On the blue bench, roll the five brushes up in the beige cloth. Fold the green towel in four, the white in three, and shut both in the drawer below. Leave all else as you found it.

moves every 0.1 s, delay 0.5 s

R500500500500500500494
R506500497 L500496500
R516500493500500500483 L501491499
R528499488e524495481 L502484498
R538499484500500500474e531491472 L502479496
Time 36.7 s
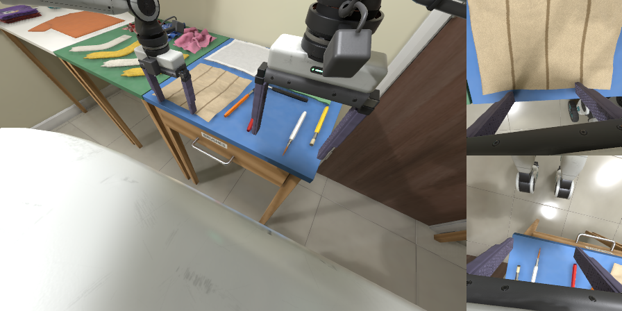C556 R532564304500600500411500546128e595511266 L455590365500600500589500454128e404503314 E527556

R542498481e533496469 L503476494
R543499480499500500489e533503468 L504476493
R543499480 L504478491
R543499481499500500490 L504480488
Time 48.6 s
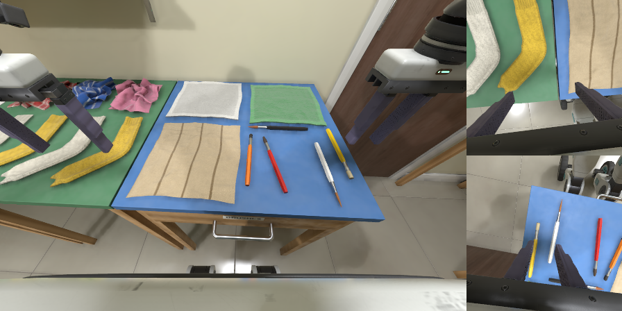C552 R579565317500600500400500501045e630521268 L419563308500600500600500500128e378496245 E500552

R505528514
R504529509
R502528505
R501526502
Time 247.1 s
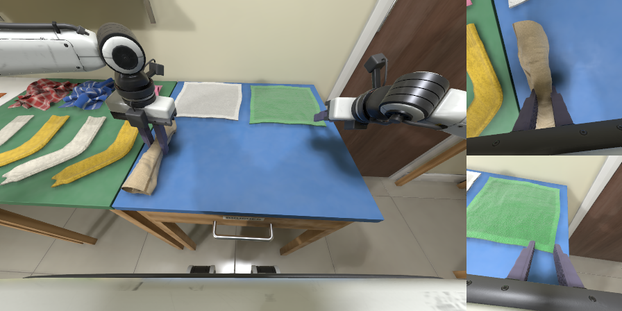C552 R579582358504571571600499496039e634539262 L449590328491600501599509494024e395512284 E500552

L500500500
hold
hold
hold
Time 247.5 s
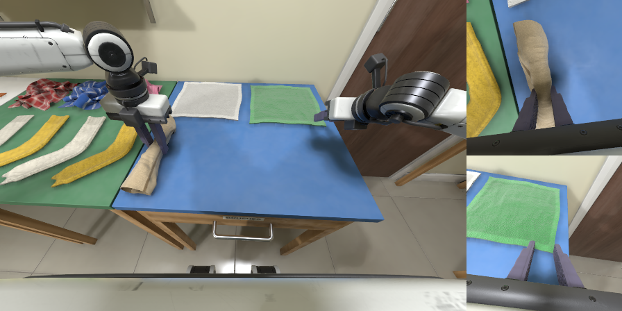C552 R579582358504571571600499496039e634539262 L449590328495600501600505494024e393513283 E500552

L500500500
hold
hold
hold
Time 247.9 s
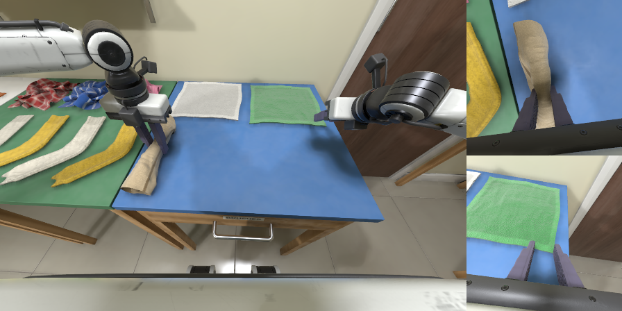C552 R579582358504571571600499496039e634539262 L449589328495600500600505494024e393513283 E500552

L500500500500500500510
L500500500500500500505
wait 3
L500500500500500500504
L500500500500500500508
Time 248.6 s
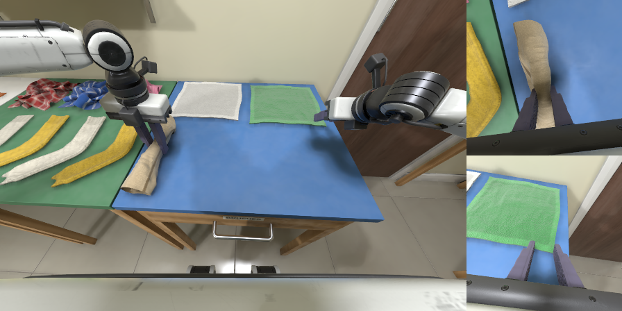C552 R579582358504571571600499496039e634539262 L449589328495600500600505494024e393513283 E500552

hold
hold
hold
L500500500500500500504
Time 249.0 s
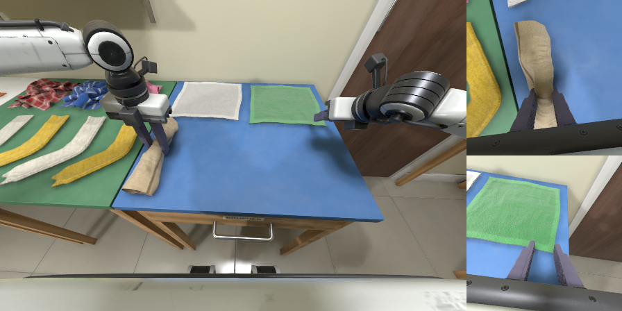C552 R579582358504571571600499496039e634539262 L449589328495600500600505494029e393513283 E500552

hold
L500500500500500500505
hold
L500500500500500500504
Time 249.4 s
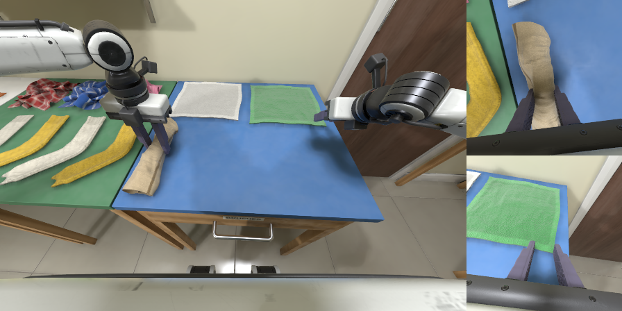C552 R579582358504571571600499496039e634539262 L449589328495600500600505494037e393513283 E500552

hold
hold
hold
hold
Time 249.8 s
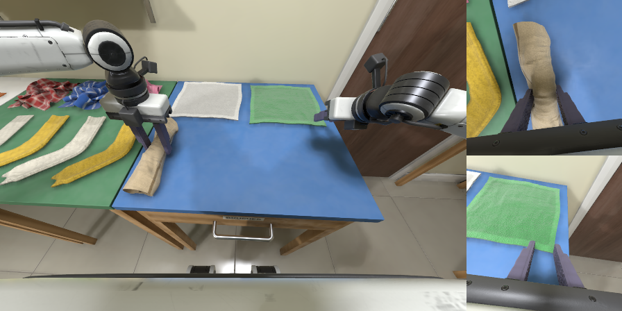C552 R579582358504571571600499496039e634539262 L449589328495600500600505494046e393513283 E500552

hold
L500497500500500500503
L499494500500500500506
L499487500
L500482500
L500480500
L500480500
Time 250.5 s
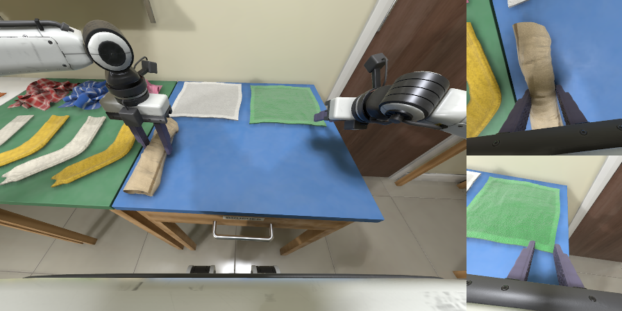C552 R579582358504571571600499496039e634539262 L449589328495600500600505494050e393513283 E500552

L500480500
L501479500
L503480500
L504481501
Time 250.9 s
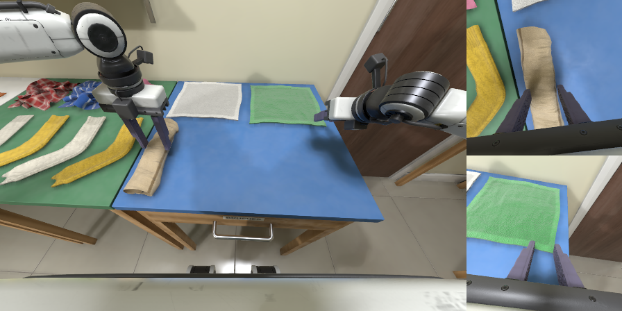C552 R579582358504571571600499496039e634539262 L449582328495600500600505494056e393510282 E500552

L505483502e507489501
L506485501
L505488501
L504492501
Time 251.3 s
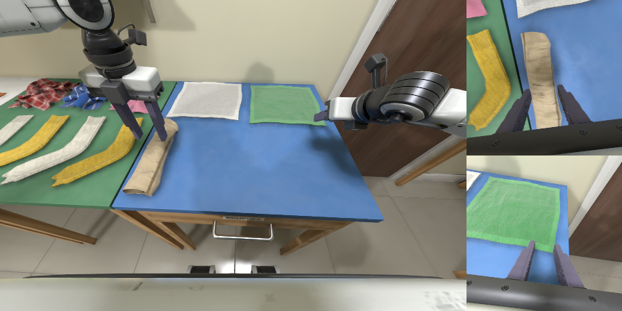C552 R579582358504571571600499496039e634539262 L449573328495600500600505494056e394507281 E500552

L502496501
hold
hold
hold
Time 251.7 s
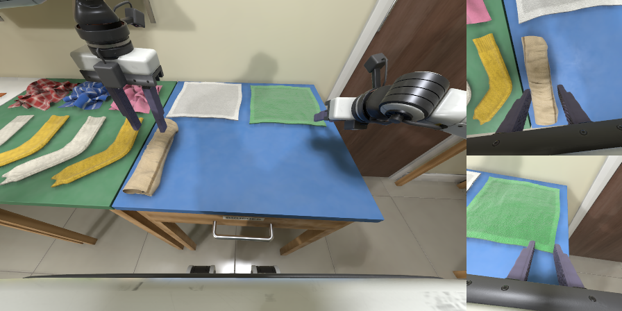C552 R579582358504571571600499496039e634539262 L452566329495600500600505494056e396504282 E500552

R500500501 L510502505503501499500
R500501502 L522503511507503497496
R500502504500499500500 L533505517510504495500
R499502505500498500500 L540506521513505494493
R499502505 L544506522514506494500e514499510
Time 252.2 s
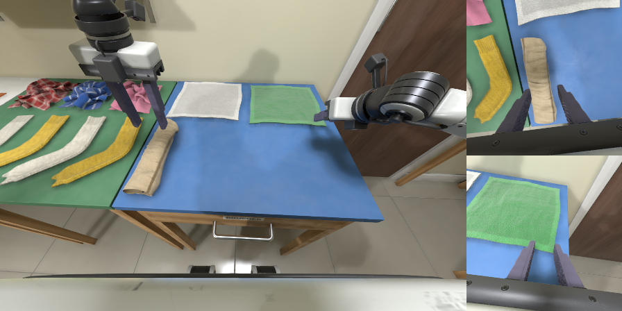C552 R579582358504571571600499496039e634539262 L452565329495600500600505494056e397503282 E500552

R500502505500499500500 L544506522514506494500e515499510
R500502504500498500500 L544507522514505493500e514502510
R499503504 L544508522514505493495
R500503504500499500500 L543508522514505494500
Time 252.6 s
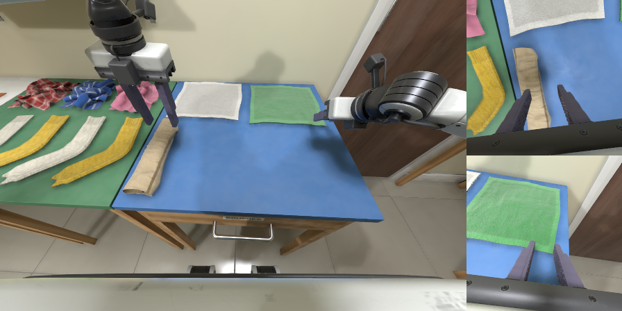C552 R579582359503571571600499496039e634539263 L463567335500599512599501490056e401504286 E500552

R500503505 L543508521514504496500
R500503504500499500500 L542508520513502498500
R499503504 L542508520512500498496e535501514
R500503504 L542509519511500499500e537501512
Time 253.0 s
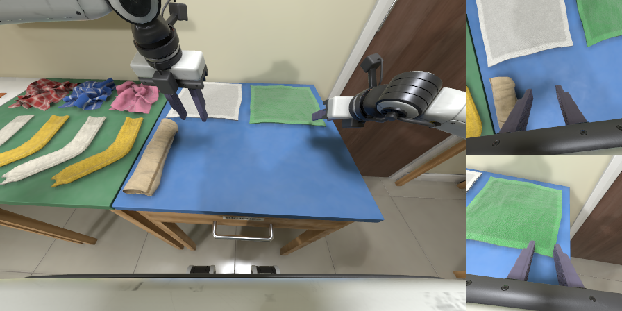C552 R579583361501571571600499499039e633540263 L482570344511594531598495481044e409504291 E500552

R500503504 L541510519511500499500e539506512
R500504503 L540512521512500499500e539510511
R499504503 L538513522512500499497e538512509
R500504503 L532517521510500499500e533515507
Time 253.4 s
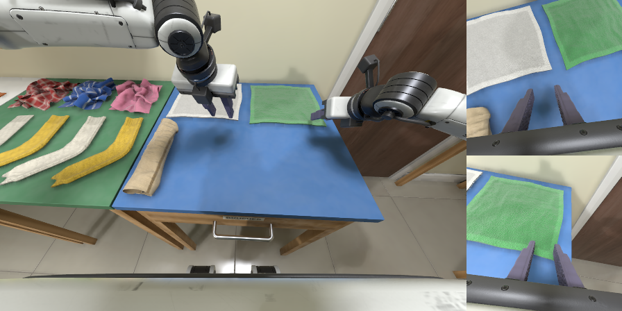C552 R578584363500571570600499500039e633540264 L501574353517586548597495475040e421506297 E500552

R500504502 L524519519508500499500
R500503502 L515518516
R500502501 L508516511
L503509505
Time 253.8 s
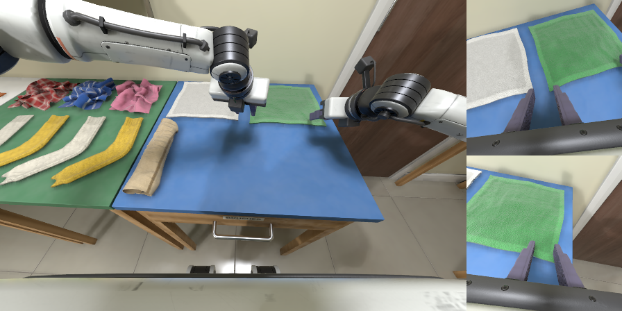C552 R578586364500571570600499500039e632541265 L519578362517577561597498475037e438510302 E500552

R500500500 L500502502
hold
hold
R500501500 L500501500
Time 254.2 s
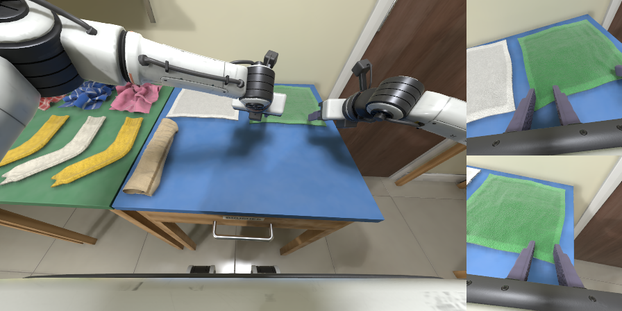C552 R578587365500571571600499500039e632541265 L528586369518571568597500475037e447516303 E500552

R500505501 L500505499
R500509502 L500509499
R500508502 L501508500
R500505502500499500497 L501504502
